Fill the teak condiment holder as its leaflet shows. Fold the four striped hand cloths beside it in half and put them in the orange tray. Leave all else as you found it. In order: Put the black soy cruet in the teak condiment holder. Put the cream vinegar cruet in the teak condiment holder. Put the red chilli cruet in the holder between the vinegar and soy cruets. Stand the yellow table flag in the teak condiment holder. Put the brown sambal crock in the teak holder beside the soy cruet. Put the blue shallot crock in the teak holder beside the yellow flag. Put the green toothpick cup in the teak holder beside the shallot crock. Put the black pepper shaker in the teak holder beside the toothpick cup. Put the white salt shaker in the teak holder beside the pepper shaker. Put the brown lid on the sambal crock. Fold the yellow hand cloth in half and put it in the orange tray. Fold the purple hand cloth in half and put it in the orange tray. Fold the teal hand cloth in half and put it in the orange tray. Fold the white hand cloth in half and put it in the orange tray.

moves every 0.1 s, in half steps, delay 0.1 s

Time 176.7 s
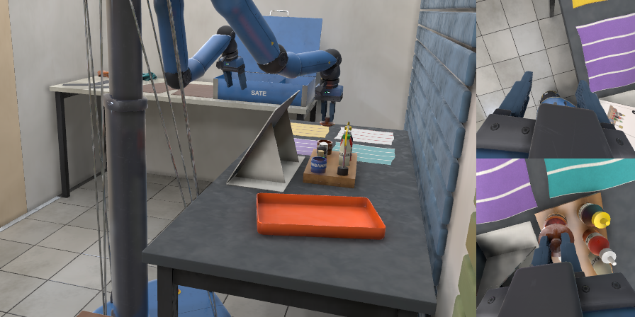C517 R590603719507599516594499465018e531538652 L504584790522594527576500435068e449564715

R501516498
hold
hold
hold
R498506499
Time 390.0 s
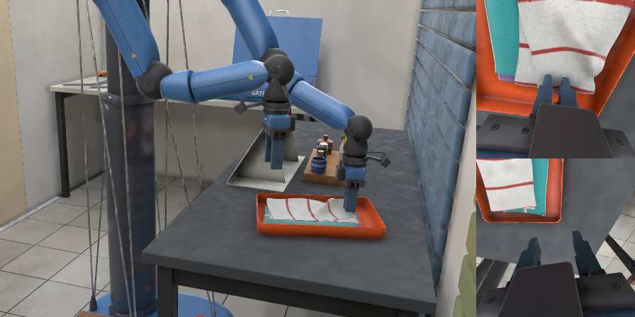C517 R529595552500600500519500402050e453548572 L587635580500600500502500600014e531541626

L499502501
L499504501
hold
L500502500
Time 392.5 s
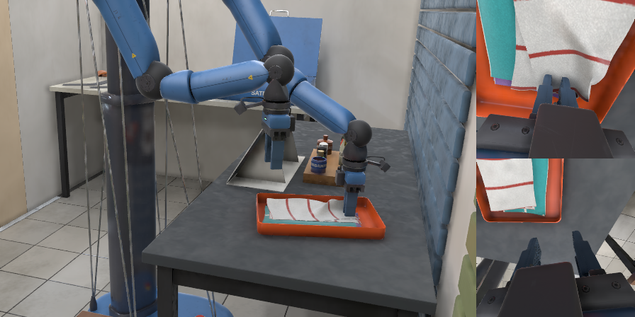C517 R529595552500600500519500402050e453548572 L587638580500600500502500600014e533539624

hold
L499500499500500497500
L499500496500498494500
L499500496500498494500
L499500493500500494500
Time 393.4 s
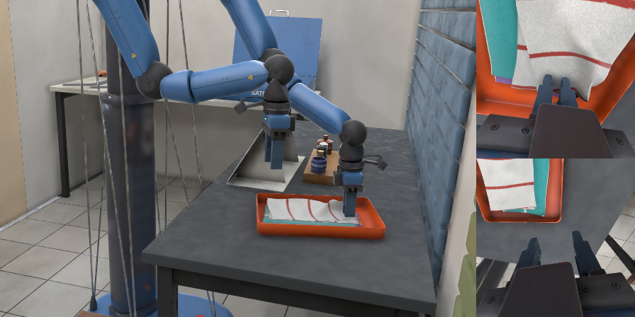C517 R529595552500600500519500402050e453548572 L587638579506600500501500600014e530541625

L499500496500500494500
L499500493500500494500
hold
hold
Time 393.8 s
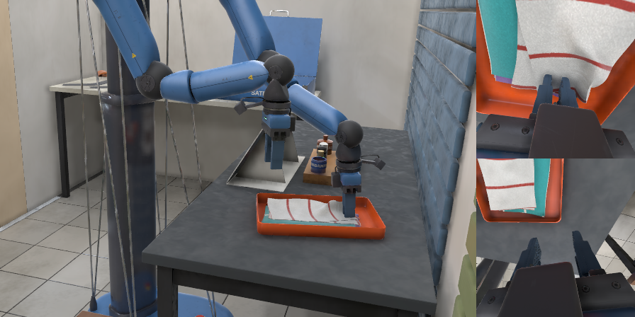C517 R529595552500600500519500402050e453548572 L586638578511599500501500600014e527543625

hold
L500498500
hold
L500498500
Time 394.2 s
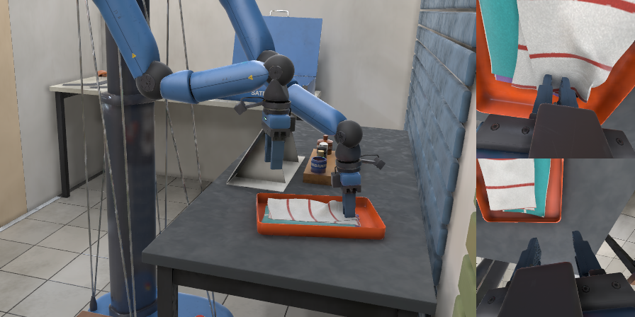C517 R529595552500600500519500402050e453548572 L586638577511599500501500600014e527543625

L499498499
L500500497
L500500497
L500498494
hold
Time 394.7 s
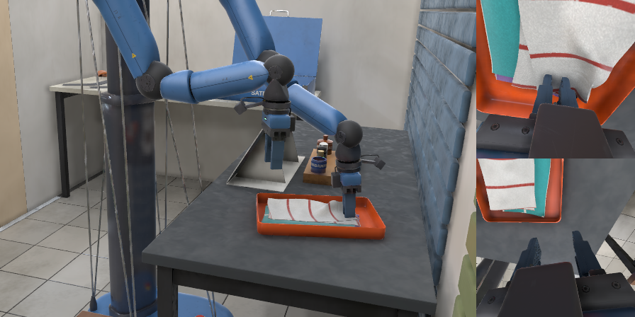C517 R529595552500600500519500402050e453548572 L586637577511599500501500600014e527542625

hold
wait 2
L500500497501502499500
L499500496
L499498496
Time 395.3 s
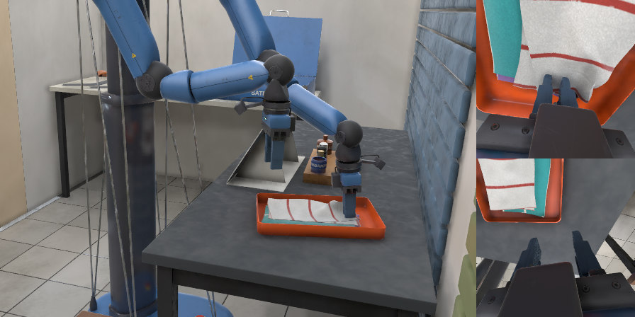C517 R529595552500600500519500402050e453548572 L586637576511599500502500600014e528542624

L499500496
L500500494
L500500494
L499498496
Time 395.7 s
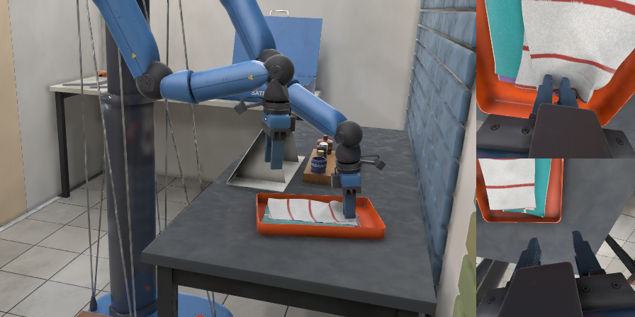C517 R529595552500600500519500402050e453548572 L586637575512599500502499600014e528541623

L499500496
L499500496
L499500496
L499500496
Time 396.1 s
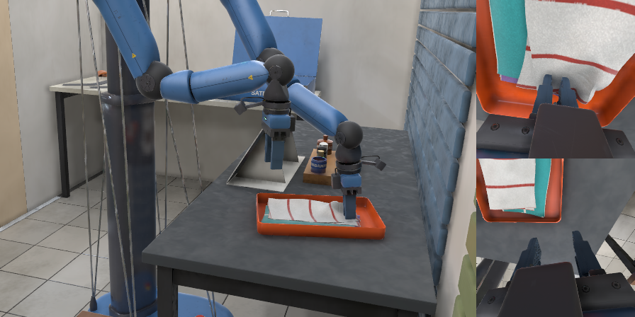C517 R529595552500600500519500402050e453548572 L586637574512599500502499600014e529541622

hold
L500498497
hold
hold
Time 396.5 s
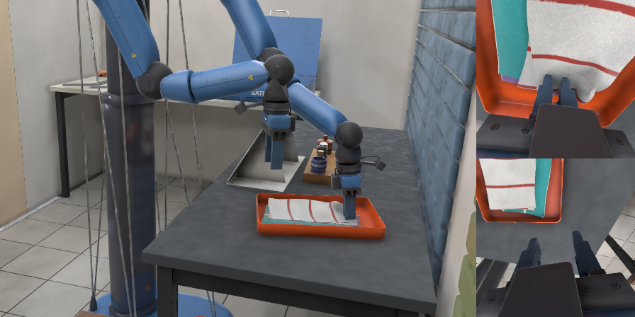C517 R529595552500600500519500402050e453548572 L586637573512599500502499600014e529540622

hold
L500498500497500500500
hold
L500498500
L500498497
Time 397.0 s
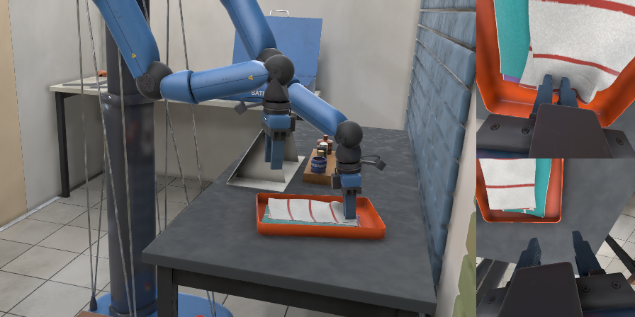C517 R529595552500600500519500402050e453548572 L586637573512599499502501600014e528541622

L499500496500498497500
L499500496
L499500496
L499498496
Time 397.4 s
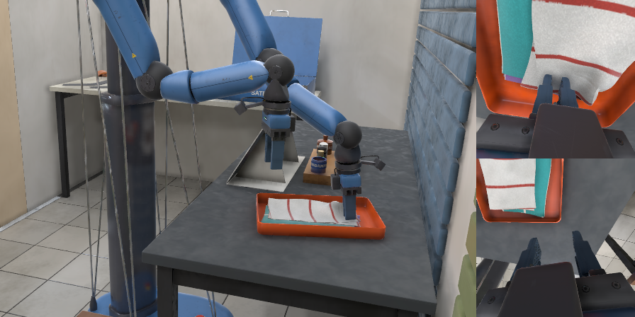C517 R530595552500600500519500402050e453548572 L586637572513599499501501600014e528541622

L499498496
L499500496500500497500
L499500496
L499498496
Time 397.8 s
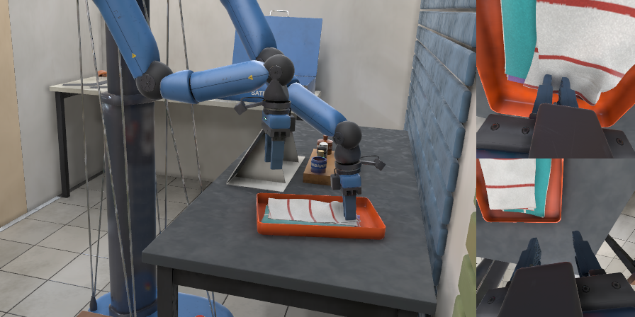C517 R530595552500600500519500402050e453548572 L586637571514599499501501600014e528540621

L499498496
L499500496500500497500
hold
hold
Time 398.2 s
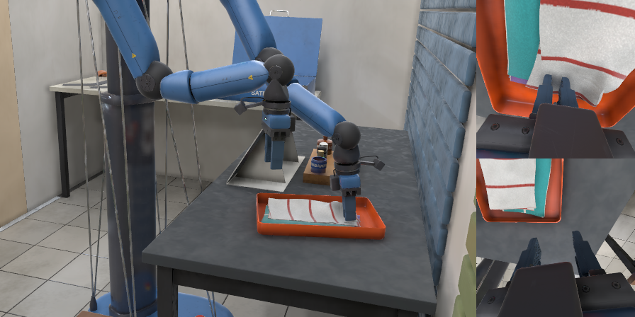C517 R529595552500600500519500402050e453548572 L585637570515599499501501600014e528540621

hold
hold
L500500500501502501500
hold
L500500497
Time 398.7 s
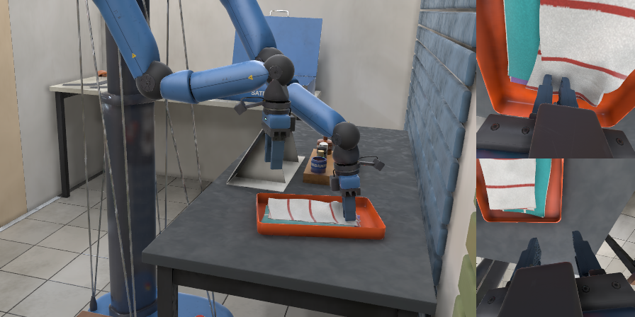C517 R529595552500600500519500402050e453548572 L586637570515599500502500600014e528540620

L499500496
L499500496500500497500
L499500496
L499500496
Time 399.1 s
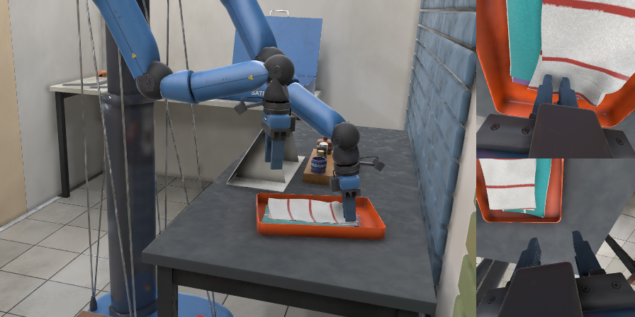C517 R530595552500600500519500402050e453548572 L585637570516599500502500600014e528540620

L499498496
L499500496
L499500496500500497500
L499498496
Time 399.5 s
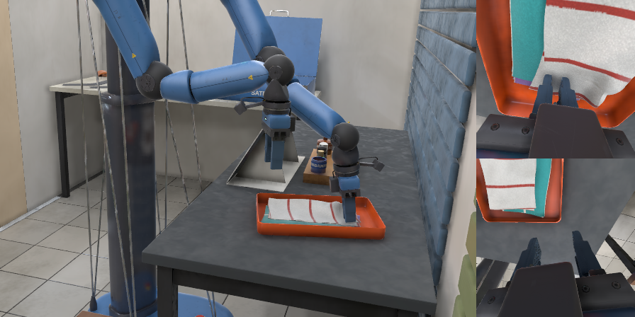C517 R529595552500600500519500402050e453548572 L585637568516599500502500600014e528539619

L500500497
L500500497
hold
hold
hold
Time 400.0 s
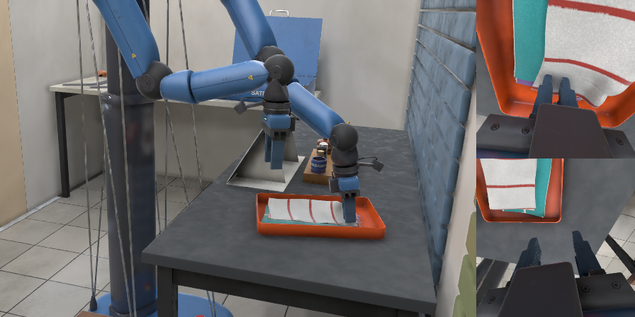C517 R529595552500600500519500402050e453548572 L585637568517599500502500600014e528539618

L499498499499500499500
L500498497500498497500
L499500496500498497500
hold
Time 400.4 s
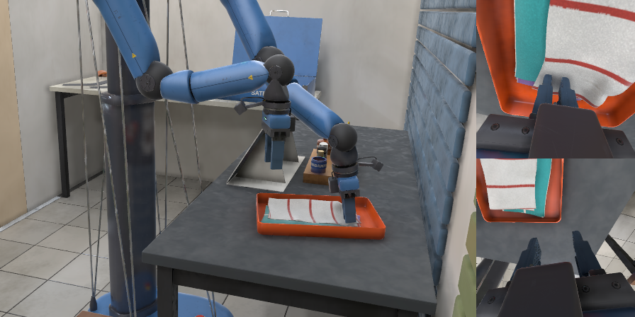C517 R529595552500600500519500402050e453548572 L585637567518598500501500600014e527539618

L499500496500500497500
L499500496
L499500496500500497500
hold
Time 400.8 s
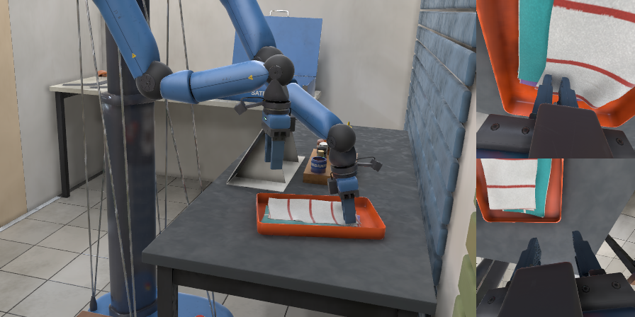C517 R529595552500600500519500402050e453548572 L585637566520598500501500600014e527539618

L499500496
L499500496500500497500
L499498496
L499500496
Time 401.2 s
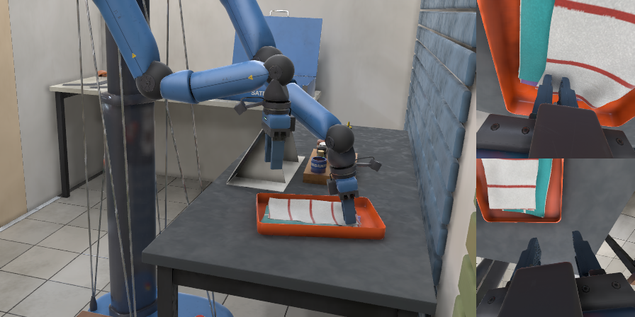C517 R530595552500600500519500402050e453548572 L585637565522598500501500600014e527539617

L499500496500500497500
L500500494
L500500494
L499498496500500497500
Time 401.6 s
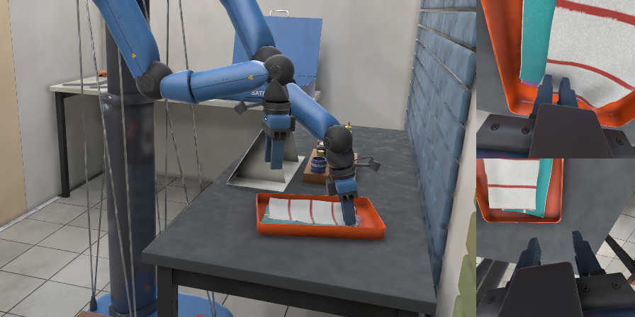C517 R529595552500600500519500402050e453548572 L584637564523597500501500600014e526539617

L499498496
L499500496500500497500
L500500494
L499500496
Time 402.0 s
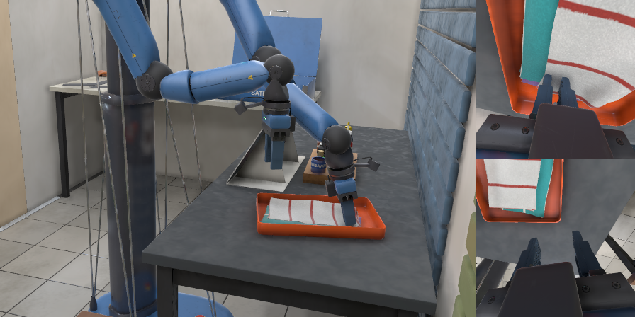C517 R529595552500600500519500402050e453548572 L584637563525597500501500600014e526539616

hold
hold
hold
L500500500499500499500
L500502500500500497500
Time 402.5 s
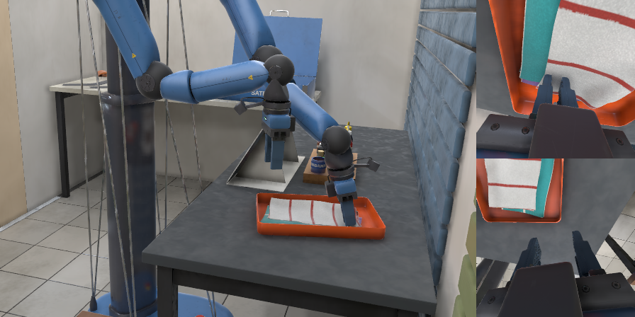C517 R529595552500600500519500402050e453548572 L584637563525597500501500600014e526538616

L500504500
hold
L500502500
hold
L500502503
